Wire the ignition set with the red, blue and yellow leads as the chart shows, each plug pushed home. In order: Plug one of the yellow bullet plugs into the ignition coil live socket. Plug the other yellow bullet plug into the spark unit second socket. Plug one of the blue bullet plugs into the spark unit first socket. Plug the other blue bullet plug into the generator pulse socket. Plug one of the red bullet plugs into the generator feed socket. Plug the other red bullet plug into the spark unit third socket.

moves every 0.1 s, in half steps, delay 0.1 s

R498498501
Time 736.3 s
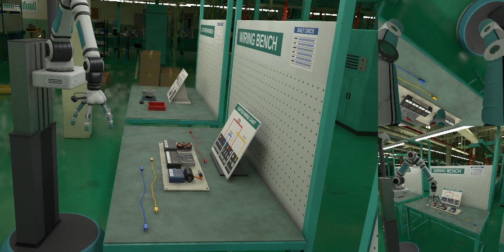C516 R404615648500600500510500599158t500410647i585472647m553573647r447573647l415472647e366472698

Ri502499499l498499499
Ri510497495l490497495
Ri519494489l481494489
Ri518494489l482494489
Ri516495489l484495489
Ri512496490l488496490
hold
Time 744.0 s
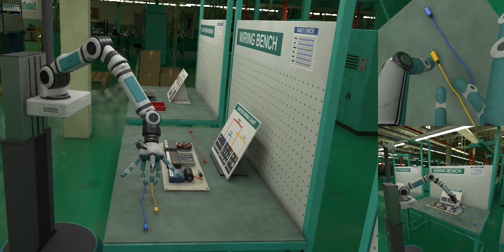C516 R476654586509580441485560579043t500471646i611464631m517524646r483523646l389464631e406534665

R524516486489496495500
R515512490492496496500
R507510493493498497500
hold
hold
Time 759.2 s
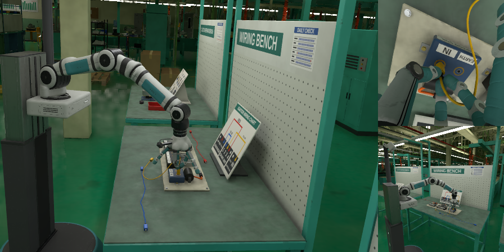C516 R501657640502600506539493592011t500486646i607465634m508510646r492511646l393465634e416547674

R497460499t500496500m503504500r497504500
R498448501t500494500m504505500r496505500
R498434501t500491500m506508500r495508500
R496430501t500489500m507510500r494509500
R496446501504512499500r495507500
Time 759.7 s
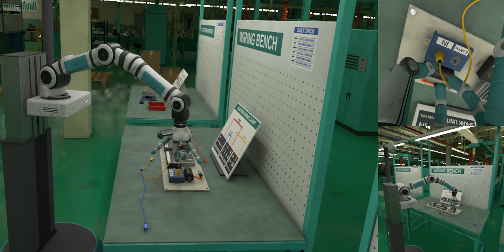C516 R501645640503600506539493592027t500478647i613463629m513517646r487517646l387463629e414540675

R495472503511528495500
R490488507517542496500
R486492512521550498500
R480496521522552500500
R475498527523552501500
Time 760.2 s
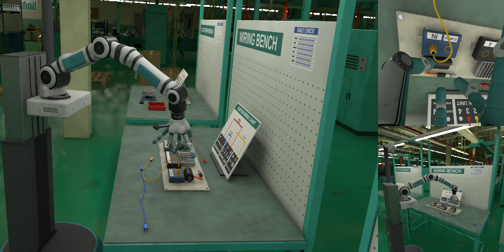C516 R499637642508598516564483575044t500470647i613463629m518524646r483524646l387463629e410534674

R470502530525550505500
R468506534524550508500
R467510540524550510500
R464512544525548512500
R460514544526548514500
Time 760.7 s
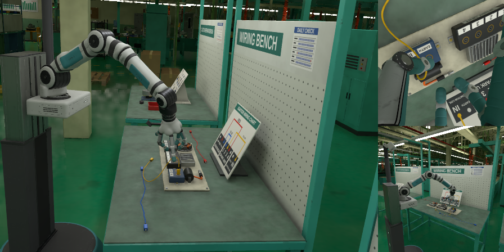C516 R492639652515594531592475530044t500470647i613463629m518524646r482524646l387463629e405527673

R458516545526548516500
R458516548525548519500
R457518551525546519500
R457522551526546521500
R457522551525546522500
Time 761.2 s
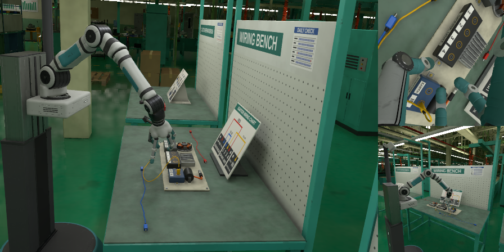C516 R481644665518587545598490480044t500470647i613463629m518524646r482524646l387463629e402522674

R459522550524544525500
R459522550522544526500
R461524549522544526500
R462524548522544526500
R464524544521544527500
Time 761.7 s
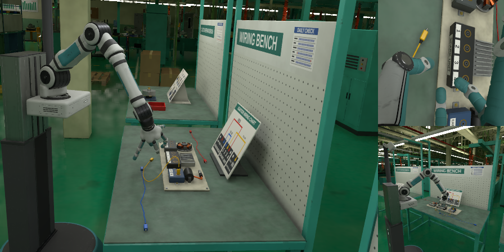C516 R470650680521580556579520441044t500470647i613463629m518524646r482524646l387463629e401520675

R466524543519544528500
R469522540519544528500
R473522538519544528500
R475522534519546528500
R479522529518546529500
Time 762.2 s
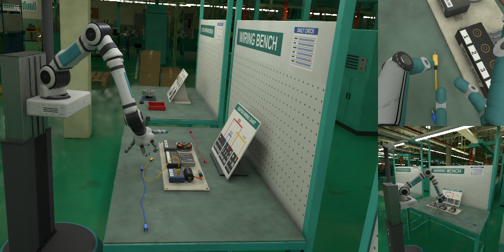C516 R462657691525576561538550422044t500470647i613463629m518524646r482524646l387463629e402521676

R483518521515540526500
R489514515513534523500
R494510509511528517500
R496506505508522512500
R497504502503516508500
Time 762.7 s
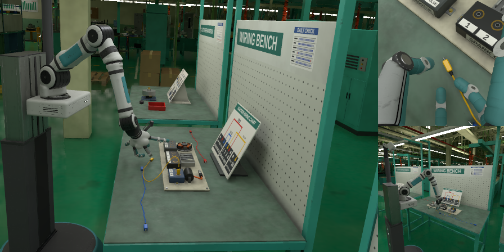C516 R458662697530573561496565424044t500470647i613463629m518524646r482524646l387463629e403522677

R498502501503510505500
hold
hold
R498498501
hold
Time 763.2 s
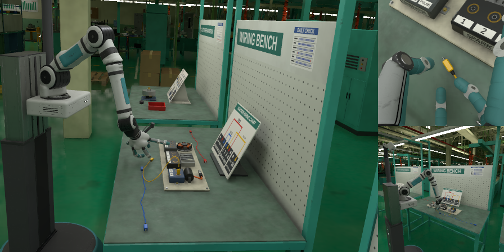C516 R458663697532573560487567427044t500470647i613463629m518524646r482524646l387463629e404523676

R502500506
R511508517500496500500
R518516526500492500500
R519524531500490500500
R518528526500492500500
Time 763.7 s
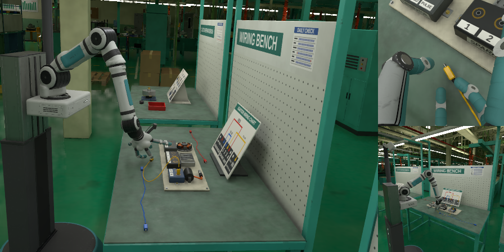C516 R461666702529573562490566426044t500470647i613463629m518524646r482524646l387463629e406525678

R510528518500494500500
R503524508499496498500
R501516502499498498500
R497512499t500502500m499498500r501500501
R497510499t500503499m499499500r501503501
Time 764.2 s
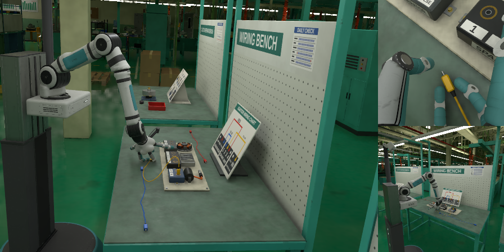C516 R464672705527574562493566425041t500470647i613463629m518524646r483519645l387463629e411531680

R500508500t500508497i498501502m496495498r503501500l502501502
R500508500502500499500t500514494i495502504m493491496r506497498l505502504
R499508498i493503506l507503506
R499508498t500513494i494502505m492490495r507496497l506502505
R499506498i494502505m493492495r506498498l506502505
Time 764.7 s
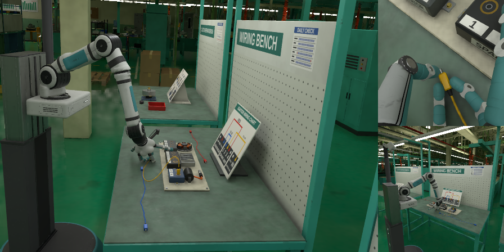C516 R463673704526574562493566425019t500484641i607465634m513517644r488510641l393465634e412532679

R498508497t500507497i494502505m493492495r506498498l506502505
R499508496t500504499i494502504m492493496r506500499l506502504
R499506496i494502504m492494496r506502500l506502504
R498504497t500502500i495501503m492494497r506503501l505501503
R498500497t500504499i494502503r507503501l506502503
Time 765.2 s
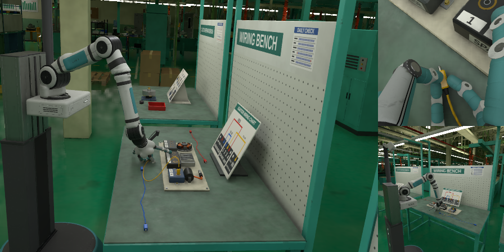C516 R464675703526574562493566425008t500492639i599468640m512511642r489502639l401468640e412534678

R499494496t500505498r508503500
R499484498t500507497i495502502m490493495r509501498l505501502
R497470499t500505498i495502502m489492494r510498497l505502502
R497456499t500503499i496501502r510497496l504501502
R497450499m488492493r511497495
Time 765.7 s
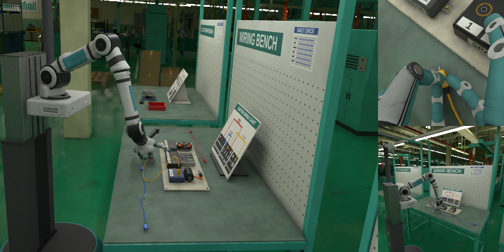C516 R464670703527573562493566425005t500496638i591471644m512510644r489504641l409470644e411531679

R497454499t500502499m488492493r512497495
R499466498m487493493
R497482499
Rr512498495
Rm486493492
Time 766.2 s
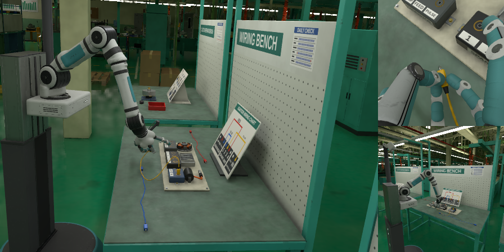C516 R463661703527574562493566425004t500496638i589471645m512510644r489502641l411471645e406523680

R500500500r513498494
R500496500498496501500t500505497m484490490r515496492
R500490500492490503500t500506496m483490489
R503484501486484505500r516495491
R506478501478478507500t500505497m482489488
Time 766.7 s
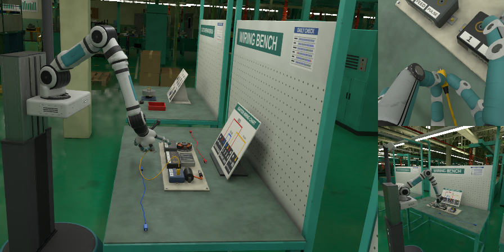C516 R464661703522576561496563422003t500497638i589471645m512510644r490502641l411471645e406523681

R513472501471472508500
R518468502463468506500r517495491
R524468503457466505500m482489488
R527470504456468503500
R531474503454470500500t500505497m481489487r518495490
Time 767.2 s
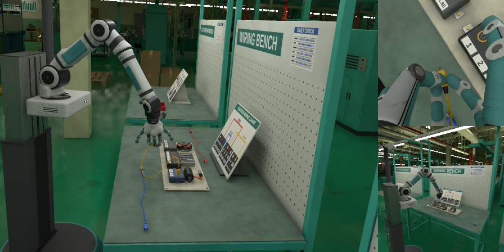C516 R468654703503593536517535408003t500497638i589471645m511510644r490501641l411471645e404516692

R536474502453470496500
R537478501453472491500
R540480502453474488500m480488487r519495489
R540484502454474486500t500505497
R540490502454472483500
